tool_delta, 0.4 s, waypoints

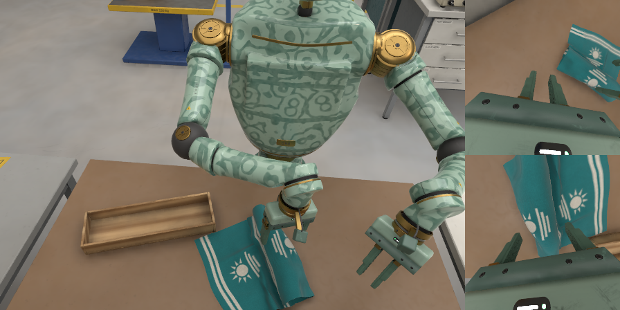R 128 727 435, -8 100 -2, -96 -8 -26, 87. L 291 667 304, -43 84 -32, -60 -1 80, 25. Base. Camera 1627, 0 71 70, 100 0 0

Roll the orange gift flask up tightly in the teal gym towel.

R501519513534501500495
